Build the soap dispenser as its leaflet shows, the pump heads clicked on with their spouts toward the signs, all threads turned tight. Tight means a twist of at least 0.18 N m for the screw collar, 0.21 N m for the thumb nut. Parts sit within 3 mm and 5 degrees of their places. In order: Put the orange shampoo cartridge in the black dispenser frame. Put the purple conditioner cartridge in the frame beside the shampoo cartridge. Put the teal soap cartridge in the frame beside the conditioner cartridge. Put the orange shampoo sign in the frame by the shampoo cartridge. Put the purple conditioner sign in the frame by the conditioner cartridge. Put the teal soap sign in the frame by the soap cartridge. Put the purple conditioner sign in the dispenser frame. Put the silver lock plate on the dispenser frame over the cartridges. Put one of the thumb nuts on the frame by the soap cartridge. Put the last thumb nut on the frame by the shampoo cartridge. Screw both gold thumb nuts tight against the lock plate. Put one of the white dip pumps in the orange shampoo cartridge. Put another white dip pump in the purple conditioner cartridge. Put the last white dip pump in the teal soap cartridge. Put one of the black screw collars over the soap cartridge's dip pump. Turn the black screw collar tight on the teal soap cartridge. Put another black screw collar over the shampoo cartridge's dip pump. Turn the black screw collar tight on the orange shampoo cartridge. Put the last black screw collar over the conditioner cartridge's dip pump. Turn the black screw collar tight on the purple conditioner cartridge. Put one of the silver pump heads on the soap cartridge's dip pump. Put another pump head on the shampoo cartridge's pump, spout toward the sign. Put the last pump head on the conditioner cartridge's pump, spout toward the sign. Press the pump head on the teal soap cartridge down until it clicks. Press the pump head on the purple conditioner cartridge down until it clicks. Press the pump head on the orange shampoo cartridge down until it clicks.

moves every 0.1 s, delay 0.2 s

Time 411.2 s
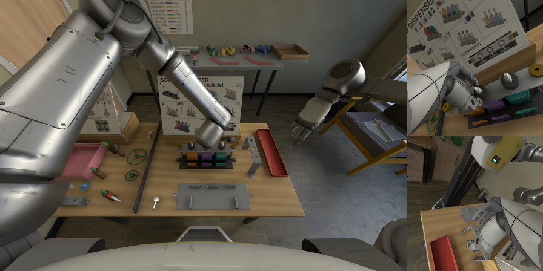C550 R592603332500600499422500437051t513517634i526584635m507584636r489543571e645537277 L500635346498600500517500401018t515469634i524427636m506443630r489453560e458514329 E500550

L510498500500511498500t503469488i500519494m500499501
L510498499499505498500t503469489i498518495m500498502
Lt503470489i498517495
Lt503471490
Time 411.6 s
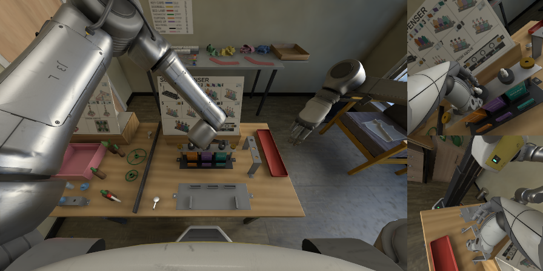C550 R592603332500600499422500437051t513517634i526584635m507584636r489543571e645537277 L501635347498600501497501400017t515470634i525428636m506444628r489453560e456512329 E500550

L501499499500500500500t503473490i499516495m501496503
Lt503473490
Lt502474491
Lt502474491i498515495m500501499
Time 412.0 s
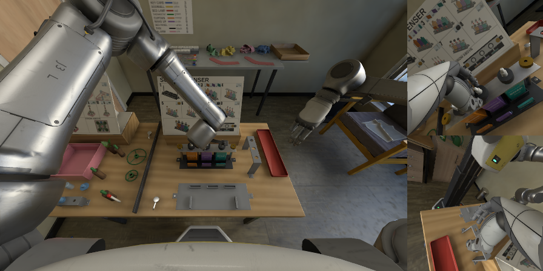C550 R592603332500600499422500437051t513517634i526584635m507584636r489543571e645537277 L500635347497600501496501400017t515469634i525428636m506444629r489453560e455512328 E500550

Lt503474491
L499499499500500500500t503474491
Lt503474491
Lt503474491m500498501
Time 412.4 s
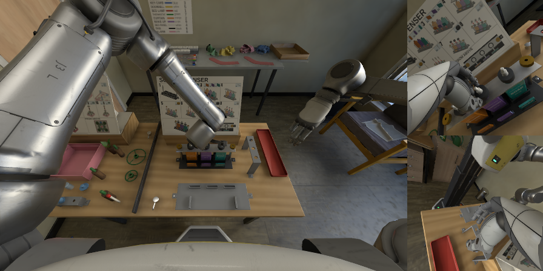C550 R591603332500600499422499437051t513517634i526584635m507584636r489543571e644537277 L499635347496600501496501400018t515469634i525428636m506442630r489453560e455512328 E500550

Lt503474491
Lt503474491
L498499499500500500500t503475491
Lt503475491
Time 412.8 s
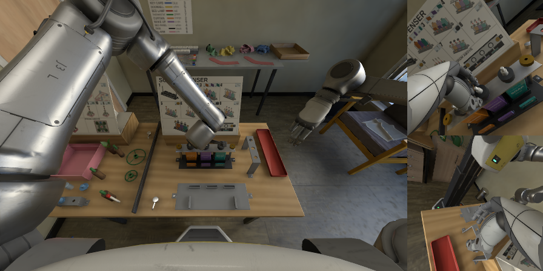C550 R591603332500600499422499437051t513517634i526584635m507584636r489543571e644537277 L498635347495600502495502400018t515469634i525428636m506441630r489453560e454512328 E500550

Lt503475491
Lt503475491i498516495
L500499499t502481494i499512497
L505498499498497496500t501494498i500504499
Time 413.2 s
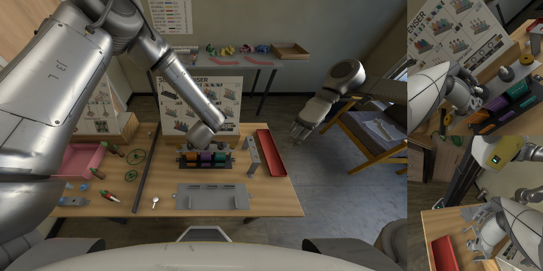C550 R591603332500600499422499437051t513517634i526584635m507584636r489543571e644537277 L498635347494600503494502400018t516468634i525428636m506440630r489453560e455512328 E500550

L511497498497495494500t500501500i500499500
L510497498498494495500m500499500
L508498498499495497500t500498499i500498500m500499500
L506499497m500500499
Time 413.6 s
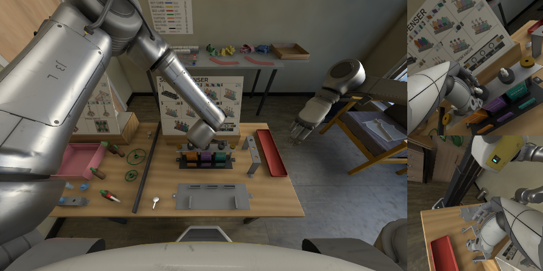C550 R591603332500600499422499437051t513517634i526584635m507584636r489543571e644537277 L500635347497600501498501400022t515472634i526428636m506440631r489453560e455512328 E500550

L505497497t501497499i500496500m500498500
L505488497499499498500t500500499i500494500m501490501r500501503
L501478499499498498500t499504500i500491500m502483503r500503506
L484474505499493498500t499508500i500491500m501480503r500503507
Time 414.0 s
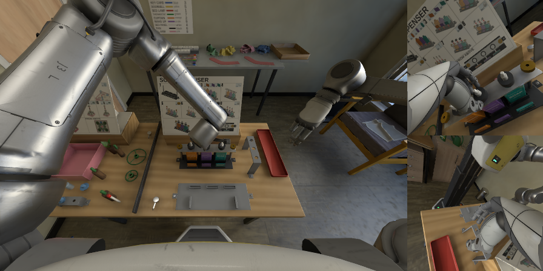C550 R592603332500600499422499437051t513517634i526584635m507584636r489543571e644537277 L501634347498600501501501400029t514476634i526426636m506436632r489453560e455512328 E500550

L466473513500488498500i500494500m500488502r500502507
L452477520500484498500i500498500r500500505
L446481524500482498500t500501500i500501500e460486493
L445483526501481498500r500500502e461489492
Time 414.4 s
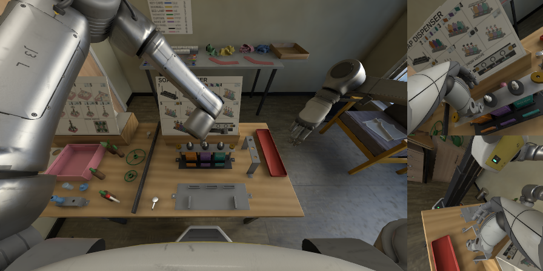C550 R591603332499600499422499437051t513517634i526584635m507584636r489543571e643537277 L495624350500600501511501401049t513481634i526416636m507416635r489456567e445504326 E500550

L447482526501481498500m500500501e461491491
L447481525500482498500
L446482525500482498500e451503491
L445483525500481498500e452508491
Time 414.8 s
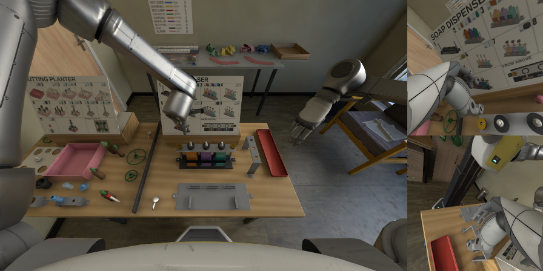C550 R591603332500600499422499437051t513517634i526584635m507584636r489543571e644537276 L473616361504600502538500407050t513482634i526416636m507416635r489456571e428498322 E500550

L444484526500481498500
L445486526500481498500e462512490
L445489526500481498500e463516491
L444495526500481497500
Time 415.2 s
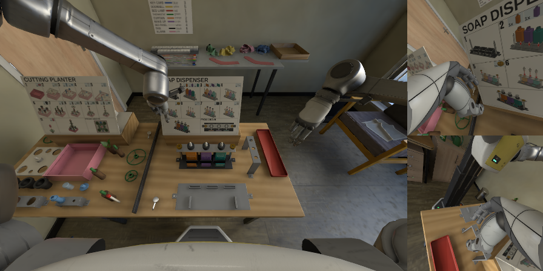C550 R591603332500600499422499437051t513517634i526584635m507584636r489543571e644537277 L450609373507600503562498421050t513482634i526416636m507416636r489457571e408499317 E500550

L444501526500481497500
L447512524500482498500
L453524522500484498500
L466540516500489499500
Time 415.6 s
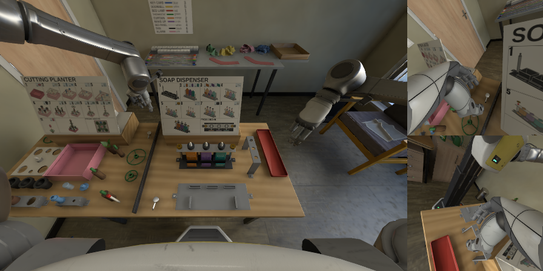C550 R591603332500600499422499437051t513517634i526584635m507584636r489543571e644537277 L426607385510599504581494442050t513482634i526416636m507416636r489457571e395506314 E500550

L480553509501493499500
L491559503e511538519
L498560500
L501558498
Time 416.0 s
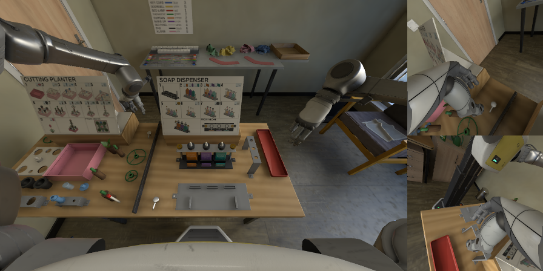C550 R591603332500600499422499437051t513517634i526584635m507584636r489543571e645537276 L411623393512599505590491458050t513482634i526416636m507416636r489457571e393519318 E500550

L502553498
L502540498
L502527498
L501513498
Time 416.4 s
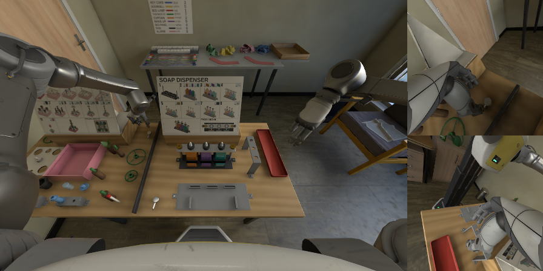C550 R591603331500600499422499437051t513517634i526584635m507584636r489543571e644537276 L410647393512599505591492458050t513482634i526416636m507416636r489457571e397535324 E500550

hold
hold
hold
hold
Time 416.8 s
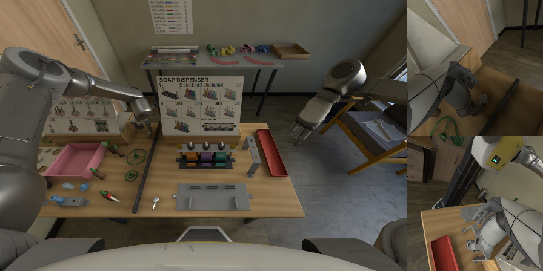C550 R591603331500600499422499437051t513517634i526584635m507584636r489543571e644537276 L410655393512599506590492458050t513482634i526416636m507416636r489457571e399540325 E500550

hold
L500499499
L501499499
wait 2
L499500499
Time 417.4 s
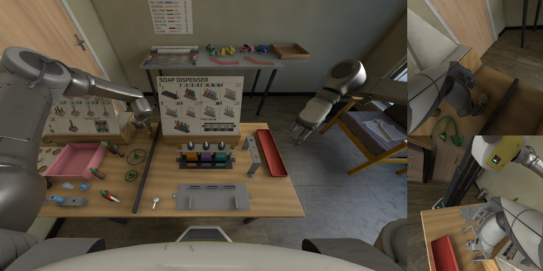C550 R591603331500600499422499437051t513517634i526584635m507584636r489543571e644537276 L411655393512599506590492458050t513482634i526416636m507416636r489457571e399540326 E500550

hold
L499503499t500497501i500504500m500504500
L500509499t501495501i500505500m500506500
L500515499t501495500i500506500
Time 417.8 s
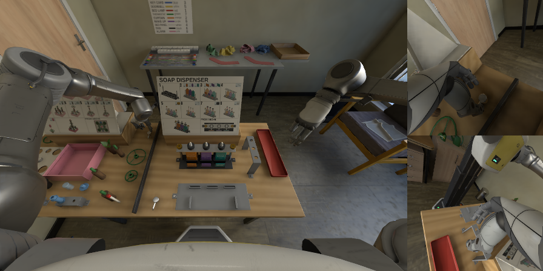C550 R591603331500600499422499437051t513517634i526584635m507584636r489543571e644537276 L411655393512599506590492458050t513482634i526416636m507416636r489457571e399541326 E500550

L499516499t501495500i500506500m500506500
L499516499t501495500i500506500m500506500
L499515498t501496500i500506500m500506500
L499511498t501495500i500506500m500506500
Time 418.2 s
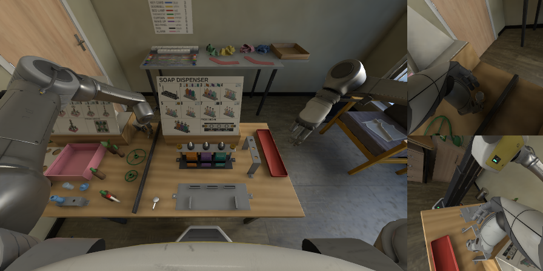C550 R591603331500600499422499437051t513517634i526584635m507584636r489543571e644537276 L411662393512599506590492458037t514476634i526424636m507423636r489457571e400545326 E500550

Lt501495500i500506500m500506500
L500500499t501495500i500506500m500506500
Lt501495500i500506500m500506500
Lt500499500i500502500m500506500
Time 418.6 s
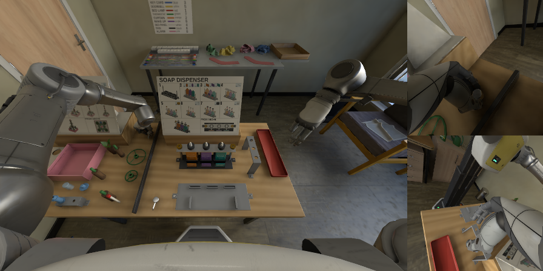C550 R591603331500600499422499437051t513517634i526584635m507584636r489543571e644537276 L411666393512599506590492458023t515471634i526431636m507431636r489457571e401549327 E500550

Lt500497499i499502499m500502499
Lt501487496i499506497m500505497r500500499
Lt502477493i498511496m500508495r500500497
Lt502479494i498510497
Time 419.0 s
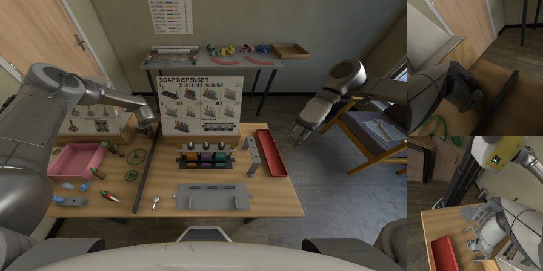C550 R591603331500600499422499437051t513517634i526584635m507584636r489543571e644537276 L411666393512599506590492458020t515471635i526434636m507435636r489457571e402549327 E500550

Lt502480494r500500497
Lt502481494i498511497r500500497
Lt502481494r500500497
Lt501481494r500500497
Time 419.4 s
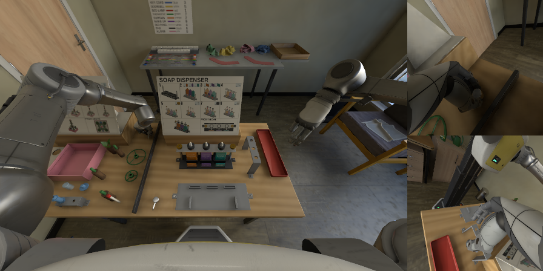C550 R591603331500600499422499437051t513517634i526584635m507584636r489543571e644537276 L411666393512599506590492458018t516468634i526434636m507435635r489456568e402549327 E500550

L499493499t501481494r500499497
L499483499t501481494m499509496r500499497
L499469499t502480494r500499497
L499456499t502480494i498512496e496468497
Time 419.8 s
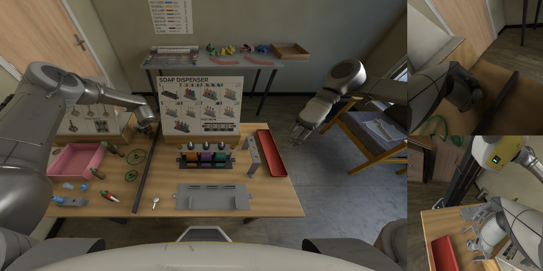C550 R591603331500600499422499437051t513517634i526584635m507584636r489543571e644537276 L411664393512599506590492458017t516468634i526434636m507435635r489456564e401548327 E500550

L500447499t502478493m500510496r500499498e494463494
L500443498t502475491i497514495m500511495
L503443497t502474491i497515495r500498499
L509444495t502474491
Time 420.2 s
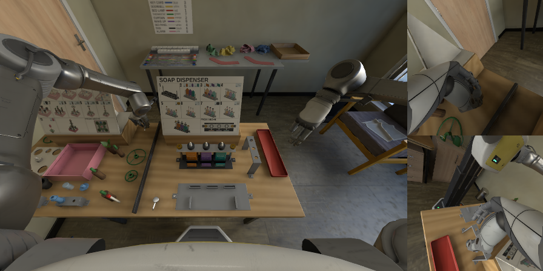C550 R591603331500600499422499437051t513517634i526584635m507584636r489543571e644536276 L411645393512599507590492458017t516468634i526434636m506435635r489455561e398534325 E500550

L519449490500501500500t502474491
L531457486t502474491
L541466482499502500500t502474490i497515494
L548476479t502474490e522481504
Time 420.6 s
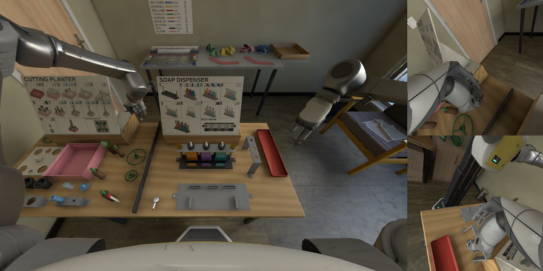C550 R591603331500600499422499437051t513517634i526584635m507584636r489543571e645537276 L417622390512599507590493457017t516467634i526434636m507435635r489453560e395518319 E500550

L551484478499502500500t502474491e528485508
L552490477499502500500t502475491e530490510
L552494476499502500500t502475491e532494511
L552497477500502500500t502474491
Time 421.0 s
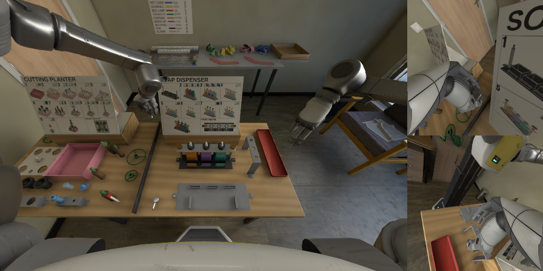C550 R591603332500600499422499437051t513517634i526584635m507584636r489543571e644537276 L437613382511599506589493455017t516467634i526434636m507435635r489453560e402509319 E500550

L552500477500502500500t502474491
L552501476499502499500t502474491
L551503476499502499500t502474491
L551503477500502500500t502474491e542503509
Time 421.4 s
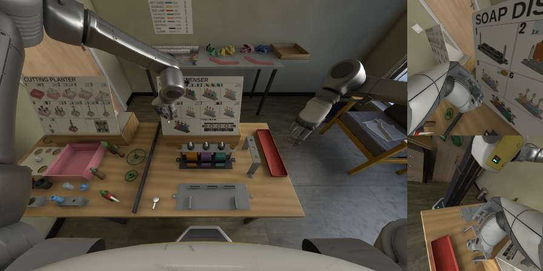C550 R591603332500600499422499437051t513517634i526584635m507584636r489543571e644537276 L460612372511599506588493452017t516467634i526434636m507435635r489453560e416506323 E500550

L552503477500502500500t502474491e545503507
L552503476499503499500t502474491
L551503477t501474491
L551502477500502500500t501474491
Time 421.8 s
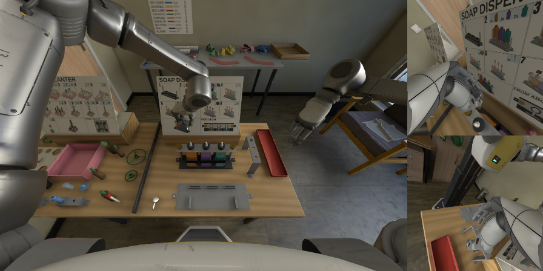C550 R591603332500600499422499437051t513517634i526584635m507584636r489543571e644537276 L483613362511599505586493450017t516467634i526434636m507435635r489453560e434506327 E500550

L551503476500502500500t501474490
L551503476500503499500t501474490
L547506478t501474490
L539510482500502499500t501475491
